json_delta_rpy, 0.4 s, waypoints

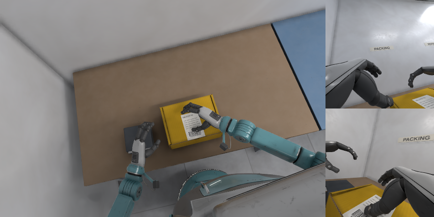R 395 61 143, 18 71 -68, 80 30 52, 72, tips 18 2 125, 21 89 125, 4 89 125. L 358 212 201, 61 -64 -47, -68 -11 -73, 70, tips 15 -4 124, 21 -89 126, 4 -89 125. Base. Camera 131 133 1096, 34 2 -94, -22 -97 -10

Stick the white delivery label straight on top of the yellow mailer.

{"right": {"position": {"x": 26.0, "y": -11.2, "z": 8.3}, "rotation": {"roll": -0.5, "pitch": -0.7, "yaw": 0.0}, "grip": 0.74, "thumb": {"thumb_x": -13.5, "thumb_y": 1.4, "thumb_z": -1.2}, "index": {"index_x": 0.0, "index_y": -0.2, "index_z": 0.0}, "middle": {"middle_x": 0.0, "middle_y": -0.2, "middle_z": 0.0}}, "left": {"position": {"x": 0.9, "y": 0.1, "z": -0.4}, "rotation": {"roll": 0.0, "pitch": 0.1, "yaw": 0.0}, "thumb": {"thumb_x": 0.1, "thumb_y": -0.6, "thumb_z": 0.0}, "index": {"index_x": 0.0, "index_y": -0.2, "index_z": 0.0}, "middle": {"middle_x": -0.2, "middle_y": -0.3, "middle_z": 0.0}}, "base": {"forward": 0.1, "left": 0.0, "turn_left": 0.0}}
